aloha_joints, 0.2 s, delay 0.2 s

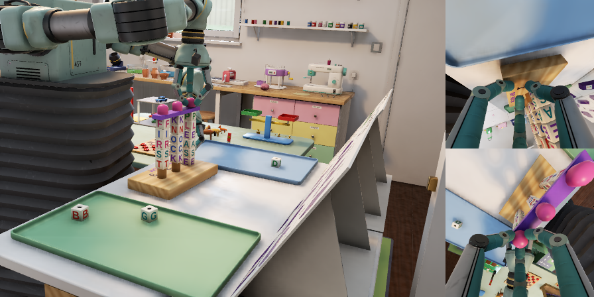R joints 96 19 -83 108 139 -121 -40, 427 -46 214, 0 0 -100, -99 17 0, 20, tips 0 -17 145, 17 8 145, -16 10 146. L joints 71 40 -94 125 77 -55 -66, 397 3 53, 11 -60 -79, 98 18 0, 22, tips 0 19 147, 16 -10 147, -16 -9 147. Torso joints 349. Base. Camera 701 -1089 395, -16 95 -28, 98 18 5
[1.232, 0.698, -1.640, 2.175, 1.350, -0.958, -1.160, 0.16, 0.000, 0.019, 0.147, 0.016, -0.010, 0.147, -0.016, -0.009, 0.147, 1.670, 0.339, -1.444, 1.888, 2.427, -2.105, -0.691, 0.14, 0.000, -0.017, 0.145, 0.017, 0.008, 0.145, -0.016, 0.010, 0.146, 0.349, 0.000, 0.000, 0.000]

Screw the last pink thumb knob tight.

[1.235, 0.699, -1.638, 2.177, 1.353, -0.959, -1.158, 0.17, 0.000, 0.019, 0.147, 0.019, -0.011, 0.148, -0.016, -0.009, 0.147, 1.845, 0.339, -1.660, 1.881, 2.390, -1.821, 0.142, 0.04, 0.000, 0.001, 0.135, -0.010, -0.005, 0.128, 0.009, -0.006, 0.128, 0.346, 0.000, 0.000, 0.000]
